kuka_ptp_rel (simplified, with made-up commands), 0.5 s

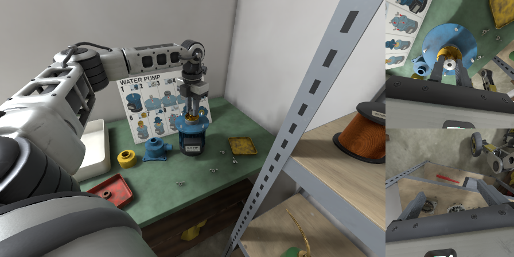R joints 46 135 -119 133 67 -24 3, 13 -457 47, 0 0 -100, 0 100 0, 110. L joints 96 58 -94 81 -87 91 18, 498 373 200, 0 0 -100, -8 -100 0, 24. Torso joints 434. Base. Head 39 39. Camera 107 54 519, 60 49 -63, 63 -78 0

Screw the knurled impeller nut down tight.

R: PTP_REL {A1 -0.12, A2 0.12, A3 0.17, A4 0.14, A5 0.07, A6 -0.06, A7 -0.01}
L: PTP_REL {A1 -1.69, A2 0.27, A3 2.54, A4 0.01, A5 -0.85, A6 0.63, A7 -64.67}
L: GRIP(0.3)
